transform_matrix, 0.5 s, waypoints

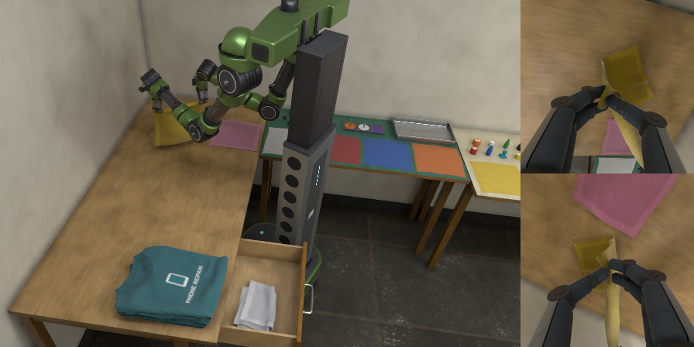R 566 -132 1005, 10 -6 -99, -87 48 -12, 0, tips 0 -6 142, 12 10 146, -12 12 146. L 671 64 1006, 11 -6 -99, 50 -86 11, 0, tips 0 6 142, 12 -7 145, -12 -5 144. Base. Camera -653 1281 2113, 39 -65 -65, -84 -55 5
right matrix: -0.483 -0.870 0.101 0.566 -0.876 0.479 -0.060 -0.132 0.004 -0.117 -0.993 1.005; gripper: 0.000; thumb: 0.000 -0.006 0.142; index: 0.012 0.010 0.146; middle: -0.012 0.012 0.146
left matrix: 0.861 0.497 0.108 0.671 0.505 -0.861 -0.061 0.064 0.063 0.107 -0.992 1.006; gripper: 0.000; thumb: 0.000 0.006 0.142; index: 0.012 -0.007 0.145; middle: -0.012 -0.005 0.144
base: 0.000 0.000 0.000

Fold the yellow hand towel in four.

right matrix: -0.483 -0.868 0.112 0.543 -0.876 0.479 -0.066 -0.093 0.004 -0.130 -0.991 1.003; thumb: 0.000 0.008 0.134; index: 0.012 -0.005 0.138; middle: -0.012 -0.005 0.138
left matrix: 0.806 0.580 0.116 0.647 0.589 -0.805 -0.066 0.108 0.055 0.122 -0.991 1.004; thumb: 0.000 -0.009 0.134; index: 0.012 0.007 0.138; middle: -0.012 0.006 0.139
base: 0.000 0.000 0.001
